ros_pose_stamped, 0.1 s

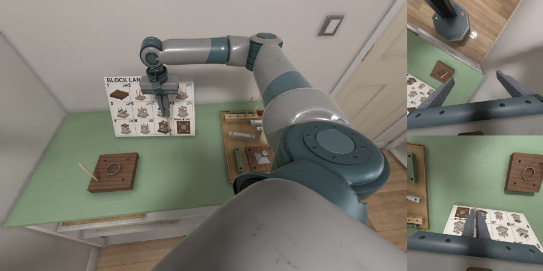R 590 -324 986, 2 0 -100, 71 70 2, 6. L 562 290 1241, 0 0 -100, 0 100 0, 128. Base. Head -46 50. Camera 110 -55 1482, 44 -46 -77, -72 -70 0
right_pose: {position: {x: 0.5897, y: -0.3239, z: 0.9861}, orientation: {x: 0.386, y: 0.923, z: 0.004, w: 0.012}}
right_gripper: {position: 0.0064}
left_pose: {position: {x: 0.5622, y: 0.2900, z: 1.2405}, orientation: {x: 0.000, y: -1.000, z: 0.000, w: 0.001}}
left_gripper: {position: 0.1280}
base: {forward: 0.0000, left: 0.0000, turn_left: 0.000}
head: {pan: -0.802, tilt: 0.879}

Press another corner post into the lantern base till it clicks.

right_pose: {position: {x: 0.6159, y: -0.2551, z: 0.9858}, orientation: {x: 0.386, y: 0.923, z: 0.005, w: 0.012}}
right_gripper: {position: 0.0000}
left_pose: {position: {x: 0.5620, y: 0.2899, z: 1.2407}, orientation: {x: 0.000, y: -1.000, z: 0.000, w: 0.000}}
head: {pan: -0.801, tilt: 0.879}
